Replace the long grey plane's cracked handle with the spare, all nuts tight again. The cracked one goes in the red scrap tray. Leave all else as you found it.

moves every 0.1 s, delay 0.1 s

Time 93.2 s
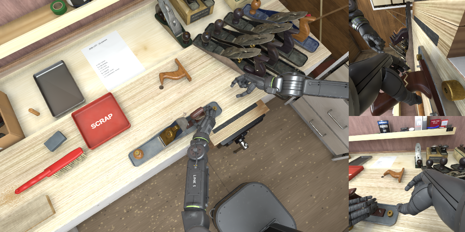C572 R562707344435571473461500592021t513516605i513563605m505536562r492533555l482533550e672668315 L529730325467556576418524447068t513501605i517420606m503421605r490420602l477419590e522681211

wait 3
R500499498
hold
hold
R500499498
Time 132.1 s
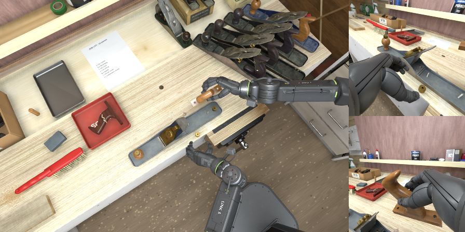C572 R532692332427562470442469575017t514527606i517557607m502556604r490574603l477580590e650661316 L526727294497567574600500504053t512493604i518428605m503427605r490410602l475409584e529694190

R502519496476498505500
R501520496478499506500
R499524495482500505500
R495528493487500504500
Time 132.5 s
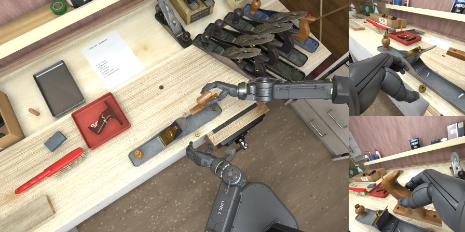C572 R532698330425547453442487580017t514527606i517557607m502556604r490574603l477580590e648659316 L526727294497567574600500504053t512493604i518428605m503427605r490410602l475409584e529694190

R490533490
R489534490
R489530491
R493522493
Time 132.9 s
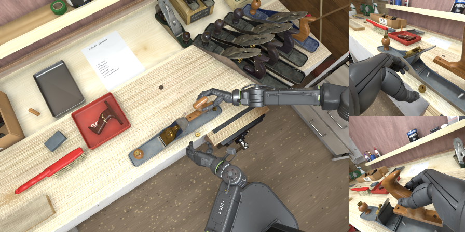C572 R528709328424540449442493581017t514527606i517557607m502556604r490574603l477580590e641664312 L526727294497567574600500504053t512493604i518428605m503427605r490410602l475409584e529694191

hold
R500504497
hold
hold
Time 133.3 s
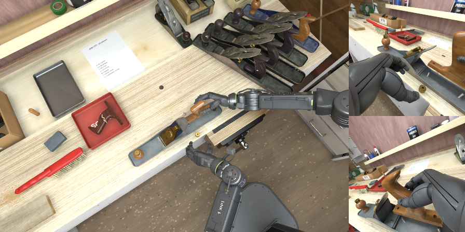C572 R527714326424541449442493581017t514527606i517557607m502556604r490574603l477580590e638667309 L526727294497567574600500504053t512493604i518428605m503427605r490410602l475409584e529694190

R501499499
hold
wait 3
Lm500501500
Lt500504501i498495501m500511497r500507501l500501501
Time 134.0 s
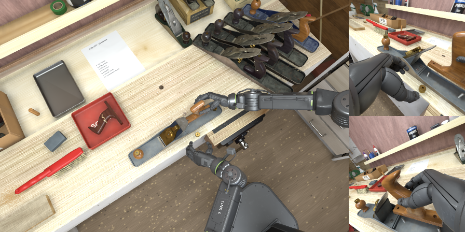C572 R526714326424541449442493581017t514527606i517557607m502556604r490574603l477580590e638668309 L526727294497567574600500504053t512493604i518428605m503427605r490410602l475409584e529694190

Lt500510501i497489501m501529483r500530497l501517507
Lt500515499i495486499m502533467r501553476l505545501
Lt500514498i496489498m502524465r502547456l507555477
Lr502525460l505538460
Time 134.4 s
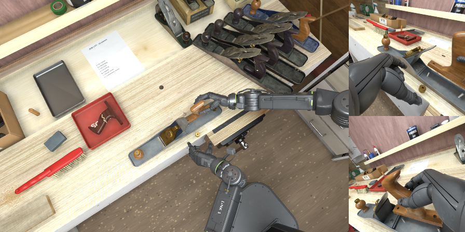C572 R526714326424541449442493581017t514527606i517557607m502556604r490574603l477580590e638668309 L526727294497567574600500504055t512504605i514414605m504459581r490454590l478442590e529694190

Lr501505478l502513468
Lm500500495l500500484
Lr500499496
R502500498 Lt500495502i500510502
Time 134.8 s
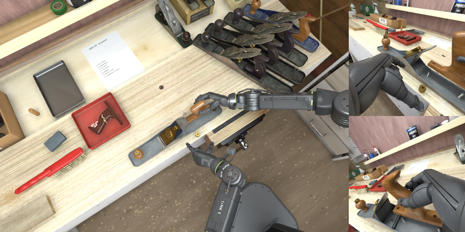C572 R526714326424541449442493581017t514527606i517557607m502556604r490574603l477580590e638668309 L526727294497567574600500504061t512511603i513411604m505464564r492467559l482467552e529694190

R502501496 Lt500489502i500516502m500500499
R503504494502500499500 Lt500489501i500515501
R503507492503499499500 Lt500490500i500511500
R504509493503499499500 Lt500493499i500510500
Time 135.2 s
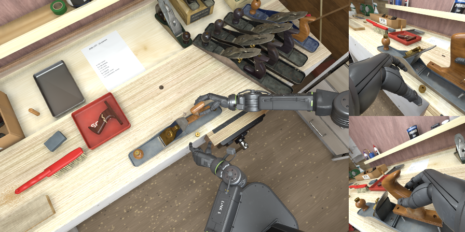C572 R527715325424542450442492581017t514527606i517557607m502556604r490574603l477580590e638668309 L526727294497567574600500504042t512500606i513427606m505463563r492466556l482467551e529694190

R503509494502500499500 Lt500494499i500511500
R503509496 Lt500490500i500504500
R502507497 Lt500490500i500504500
R501506498 Lt500490500
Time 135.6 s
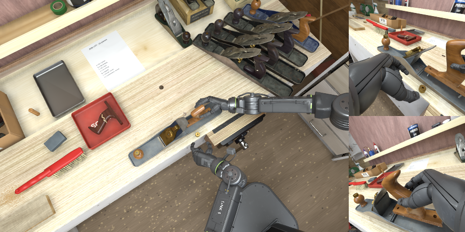C572 R527718324425544450441491581017t514527606i517557607m502556604r490574603l477580590e639671308 L526727294497567574600500504028t512491605i513436606m505464563r492466556l482467551e529694190

R501506498 Lt501497500i501509499m500500499l500500499
R501505498 Lt502481495i503523493m500500498r500500498l501500498
R501504499 Lt500498500i500499500m500499500r500500499l501500500
R502502499 Li499492501m500500501
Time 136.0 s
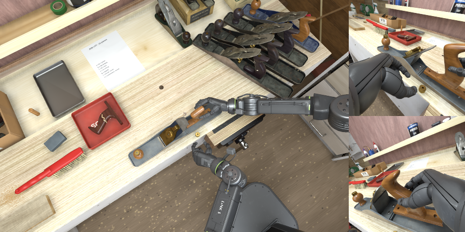C572 R527721324425544450441491580017t514527606i517557607m502556604r490574603l477580590e638672307 L526727294497567574600500504007t513477603i514452602m505464561r492466555l482467549e529694190

R502501499 Li498487503m500500501r500500501l500500501
hold
hold
hold
R501500499 L501510508
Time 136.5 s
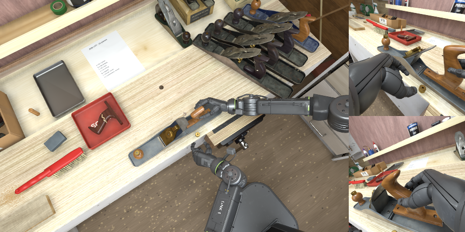C572 R527721324425544450441491581017t514527606i517557607m502556604r490574603l477580590e637672306 L526727294497567574600500504019t512482605i513439605m505463563r492466555l482467550e529694190

R501502499 L501521518501500501500
R501505499 L501528524
R502508499 L501528525
R502507498 L501524520
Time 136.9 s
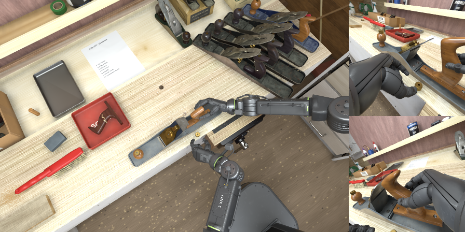C572 R527723324425544450441491581017t514527606i517557607m502556604r490574603l477580590e637673306 L526734300497567574600500504019t512482605i513439605m505463562r492466556l482467550e533696195

R502505498 L501518514e510502518
R501502498 L501513509
L500509507
L500505504
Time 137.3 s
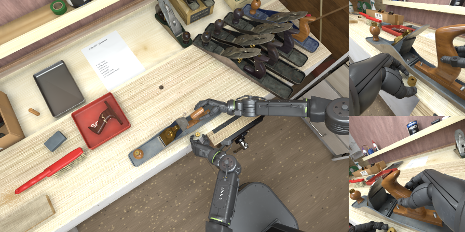C572 R527725324425544450441491581017t514527606i517557607m502556604r490574603l477580590e636674305 L526740305497567575600500504019t512482605i513439605m505463562r492466556l482467550e536697200

hold
hold
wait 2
Rt498494500i500506500m500506500r500508500l500505498
Rt498479499i500518500m499514500r500511500l500508496
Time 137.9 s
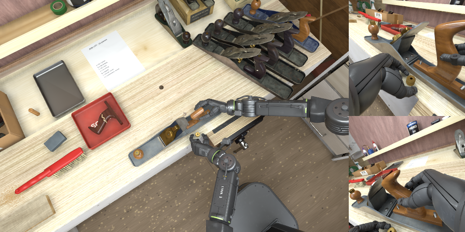C572 R527725324425544450441491581017t514527606i517558607m502556604r490574603l477580590e635674305 L526741306497567574600500504019t513482605i513439605m505463562r492466556l482467550e537697202

Rt500472497i499519499m500513499 Lt499500499
Rt501478497i500516498m500515499
Rt500490498i500502499m501509500
Rt499501500i501496499m501504501
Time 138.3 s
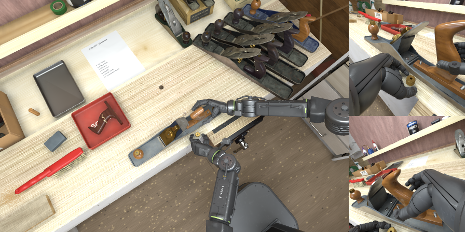C572 R527725324425544450441491581060t514502604i517578606m502573604r490584603l477587586e635674304 L526741306497567574600500504019t513483604i513439605m505463562r492466556l482467550e537697202

Rt499505501m501499501 Lt499500500
Rm501498501
Rt500504501
Lt499500501
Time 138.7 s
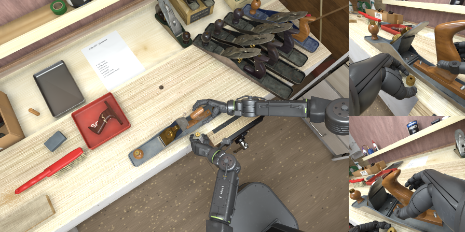C572 R527725324425544450441491581054t513506604i517572605m503574605r490584603l477587586e635674305 L526741306496567574600500504019t513482604i513439605m505463562r492466556l482467550e537697202

hold
hold
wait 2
R505498501 L501500500t499494500i500505500
R509495504
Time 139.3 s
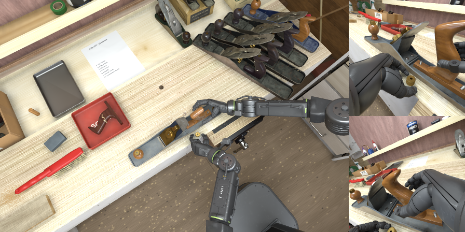C572 R527725324425544450441491581052t513508605i517572605m503573605r490584603l477587586e635674305 L526741306497567575600500504018t513482605i513439605m505463562r492466556l482467550e537697202

R515491508 Lt500494500i500506500
R520488511 L501500500t499494500i500506500
R524486514 Lt499494500i500506500
R527486515501500499500 L501500500t499494500i501506500
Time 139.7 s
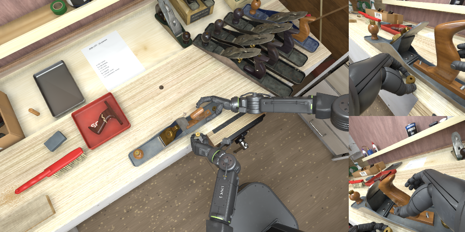C572 R532722327425544451442491581052t513508605i517572605m503573605r490584603l477587586e640672307 L526741306497567575600500504009t514476605i513445606m505463562r492466556l482467550e537697202

R529492515501503496500 Lt499495498i500505498
R531498515502506492500 Lt500490496i502510496m500500498r500500498l500500498
R532505515503509487500 Lt500485494i502515494m500500497
R533510514504511484500 Lt500483494i502515495r500500497
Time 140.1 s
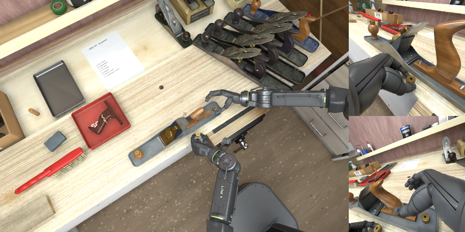C572 R542720333425549455445493583052t513508605i517572605m503573605r490584603l477587586e650670312 L526741306497567574600500504007t514475605i513447605m505463561r492466555l482467549e537697202

R533514513504512482500 Lt500486496i502512496m500500497l501500498
R532514512504512482500 Lt500491498i501508498r500500498
R527512510504510485500 Lt500493498i501507498m500500497r500500498l501500498
R520508507503508490500 Lr500500498l500500498
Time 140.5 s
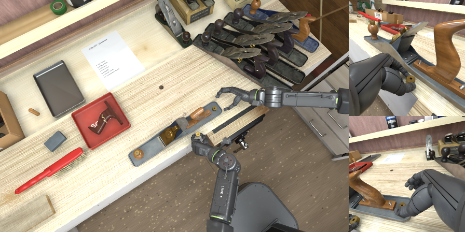C572 R553725338432565467456499590052t513508605i517572605m503573605r490584603l477587586e661673312 L526741306496567574600500504006t514474605i513447605m505463558r492466552l483467547e537697202

R511505504502505494500 Lm500500497r500500498
Lr500499498
hold
hold
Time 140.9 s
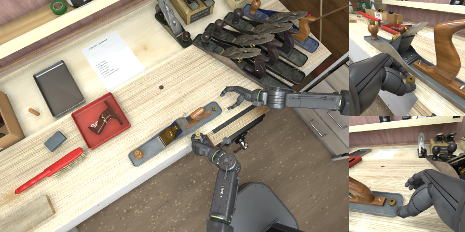C572 R557727340435571473461500592052t513508605i517572605m503573605r490584603l477587586e664675312 L526741306496567574600501504007t514475604i513447605m506463555r492466550l482467545e537697202

R501499498
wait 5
R500500499
hold
hold
hold
hold
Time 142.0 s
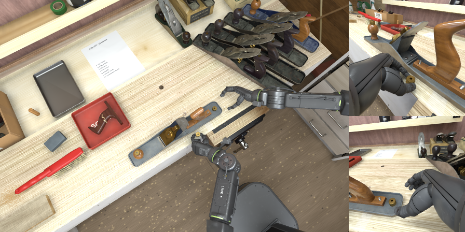C572 R557727340435571473461500592052t513508605i517572605m503573605r490584603l477587586e664675312 L526741306496567574600500504007t514475604i513447605m506463555r492465549l482467545e537697202

Rt500498500i500502501m500495499r500499500
Rt499492500i498508501m500482492r500483499l500494503
Rt500486499i497513499m501467474r500461487l502470505
Rt500484499i496513498m502470467r501454465l506449488
Rm502483468r502468455l506454464
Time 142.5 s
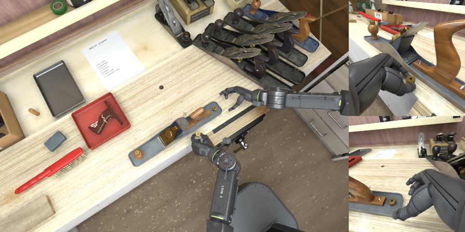C572 R557727340435571473461500592054t512498605i515583605m504546589r489555596l477568593e664675311 L526741306496567574600500504007t514475604i513447605m506463555r492465549l482467545e537697202

Rt500494499i498504499l505477462
Rm500499492l501497478
Rm500500497l500500493
Rt500503501i500498501l500500495
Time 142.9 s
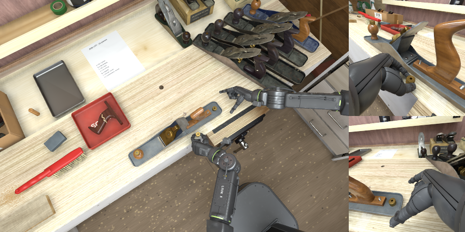C572 R557727340435571473461500592061t513489603i513589604m505537564r491533556l482533554e664675311 L526741306496567574600500504007t514475604i513447605m506463555r492465549l482467545e537697202

Rt500508501i500492501m500500499l500500496 L500498499
Rt500513501i500489501 L500496499500499500500
Rt500512500i500488500 L499493499501497500500
R500499498t500511500i500488500 L498490500501494500500
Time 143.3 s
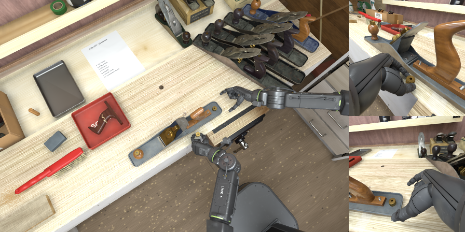C572 R557727340435571473461500592046t513500605i513579605m505537563r491533556l482532550e664675311 L526741306496567574600500505007t513475604i513447605m506463555r492465549l482467545e537697202

Rt500512500i500487500 L496489500502488500500
Rt500513500i500487500 L493488502504483500500e519509513
Rt500506500i500496500m500500499 L490489504504483501500e522510516
Rt500499500i500499500m500499500 L490490506503486501500t501491498i501509498r499499499l500499499e521507517
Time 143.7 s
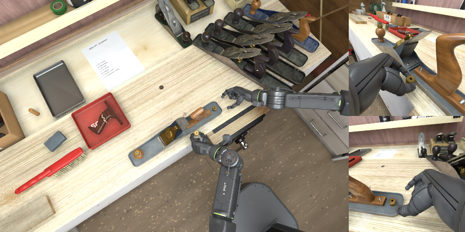C572 R556727340435571473461500592024t513514605i513564605m505537563r491533556l482532550e664675311 L524737307486565575598500519007t513475604i513447605m506463555r492465549l482467545e540698204

Rt500501500i500498500m500499500 L490493508502491501500t501489497i501510497m500499499e515503515
Rt500503500m500500501 L492494508501495500500t501491498i501509498l500499499e511501512
Rm500501500 Lt501493498i501507498l500499499
Rt500505499i500495499 L497498502
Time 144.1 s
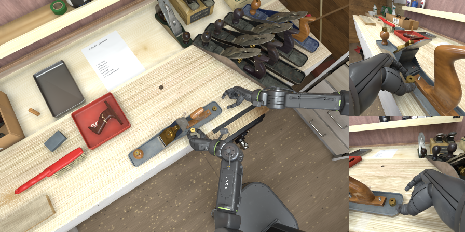C572 R556727340435571473461500592021t513515605i513562605m505536563r491533556l482532550e664675311 L520735310478563574596500529007t513474604i513447606m506462554r491465548l482466544e545700209

Rt500502500i500499500 Li501508498
Rt500505500i500496500 L500499499m500500501
Rt500499501i500502501
Rt500499500
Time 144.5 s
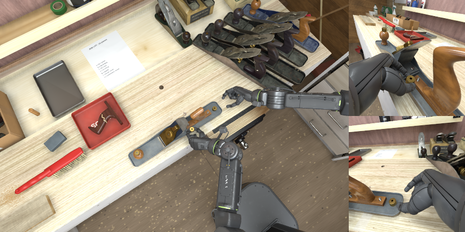C572 R556727340435571473461500592016t513519604i513559605m505537562r491533556l482532550e664675311 L520734310478563574596500529007t513474604i513446606m506462554r491465548l482465544e546700210

L499499501
L497497504
L495496509
L493496512
L493496513
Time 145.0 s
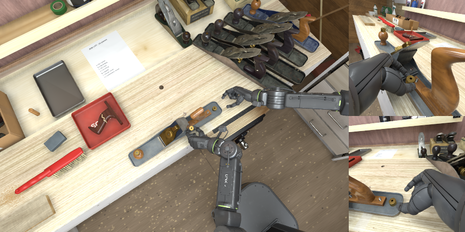C572 R556727340435571473461500592019t513518604i513561606m505537562r491533556l482532550e664675311 L519734312478563574596500529007t513474604i513446606m506462555r491465548l482465544e546700211

L494497512
L495499508
L497500504
L499501500
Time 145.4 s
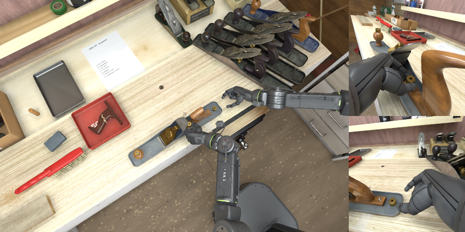C572 R556727340435571473461500592019t513518604i513561606m505537562r491533556l482532550e664675311 L517734316478563574596500529007t513474604i513446606m506462555r491465548l482465544e547698215

L500502498
hold
L499501498
L499501499
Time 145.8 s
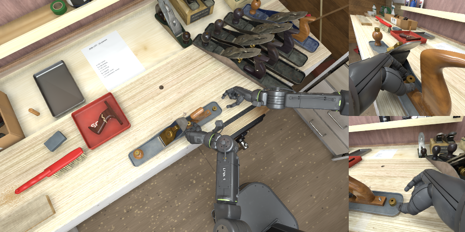C572 R556727340435571473461500592019t513518604i513561606m505537562r491533556l482532550e664675311 L516734316478563574596500529007t513474604i513446606m506462555r491465548l482465544e547698216

L500501500
hold
L502500500
L502501499
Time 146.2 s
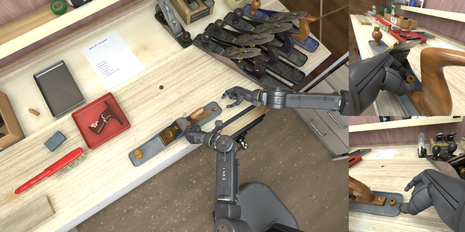C572 R556727340435571473461500592019t513518604i513561606m505537562r491533556l482532550e664675311 L516735317478563574596500529007t513474604i513446606m506462555r491465548l482465544e547698216

L501503498
L500503498
Li501509497
Lt501494499
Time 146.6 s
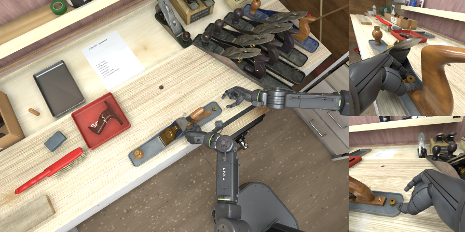C572 R556727340435571473461500592019t513518604i513561606m505537562r491533556l482532550e664675311 L516736317478563574596500529007t513474604i513446606m506462555r491465548l482465544e548698216

hold
Li501508498
Lt501492498i501509498
Lt501493498i501507498m500500499
L501499499499502500500t500498499i500503499m500500499
L502498498499503500500t500501500i500500499m500500501
L502497498499504500500t500502500i500499500m500500501
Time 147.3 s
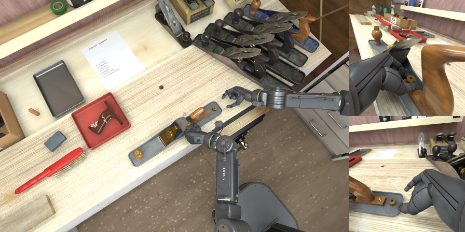C572 R556727340435571473461500592019t513518604i513561606m505537562r491533556l482532550e664675311 L516736317478563574596500528008t514474604i513446605m506462554r491465548l482465544e548698216

L502497498499504500500t500503500i500499500
L502497498499504500500t500503500i500499500
L502498499498504500500t500506500i500495500m500500501r500500501l500500501
L501498499498504500500t499511500i500489499m500500502r500500503l500501503
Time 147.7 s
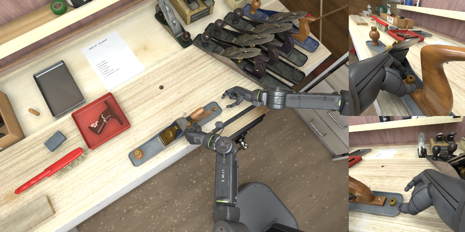C572 R556727340435571473461500592019t513518604i513561606m505537562r491533556l482532550e664675312 L517735316482564574597500523012t514477604i512442606m506462555r491465548l482465544e546698214

L501498499498504500500t499515500i501482499m500501505
L501499498499504500500t499517500i500483500m500501505r500500503l501501504
L502499498499504500500t499521499i500484500m500501504l501501503
L503500499499504499500t500524498i500489500m500500503r500500502
